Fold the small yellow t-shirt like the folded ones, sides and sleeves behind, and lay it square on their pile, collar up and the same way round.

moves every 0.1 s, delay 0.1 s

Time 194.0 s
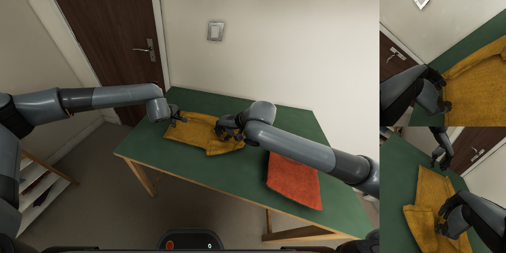C547 R537614345506600504438500579020t517529623i525565624m506565624r486566621e620575269 L481614370502598517489517402039t517481624i526425624m506425624r485425621e401545297 E500546

hold
R500500500
hold
R499500500500501500500t500496500i500503500m500503500r500503500 Li500501500m500501500
R498500499500503501500t500491500i501509500m500509500r499509500 L498501499
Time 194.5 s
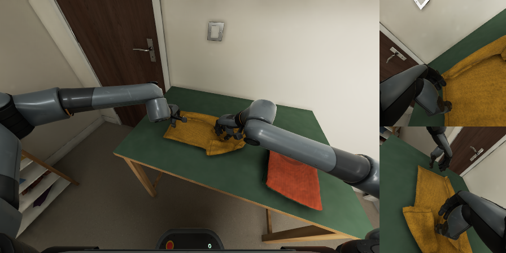C547 R536614345505600504439500579021t517528623i525566624m506566624r486566621e620575269 L481614370502598517489517402039t517481624i526425624m506425624r485425621e401545297 E500546

R496501498500506501500t500489500i501510500m500511500r499510500 L496501498499501500500
R495502497501508501500i501508500m500508500 L495502496498501500500
R494503496501509501500 L495503496498501500500
R494503496500511502500 L495503496498502500500
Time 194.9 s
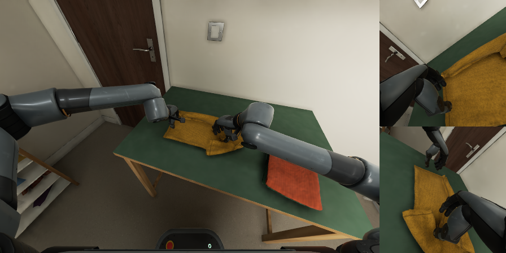C547 R535614344504600504447499585041t517518623i526576625m506576625r485576621e619577269 L479615369502599515488516402038t517481624i526426624m506426624r485425621e400545296 E500546

R494504496500512502500 L494503496498502501500
R494505496500513502500 L494504496498502501500
R493505496500513502500 L494505495498502500500
R493506496500513502500 L494506495497502500500
